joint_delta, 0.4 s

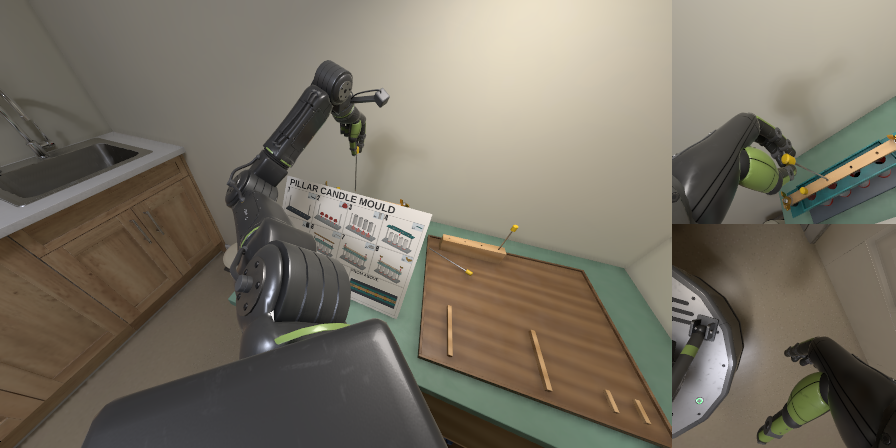R joints 19 27 -108 29 106 -22 21, 123 -332 438, -71 23 -67, 61 -28 -74, 96, tips 15 -12 123, 21 106 124, 4 106 125, -13 107 122, -28 104 102. L joints 140 109 -97 97 56 -95 26, 290 682 1147, 6 4 -100, -64 -76 -7, 4, tips 15 -34 124, 24 -56 126, 6 -50 125, -10 -43 56, -22 -42 51. Torso joints 451. Base. Head 73 42. Camera 45 82 1427, 22 71 -67, 96 -29 0

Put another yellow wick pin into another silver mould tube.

R498497504494503499493500t500500500i500500500r500500500 L521504482488492506487496t503490497i498509496m500499500r500500500l500500500 B500500500
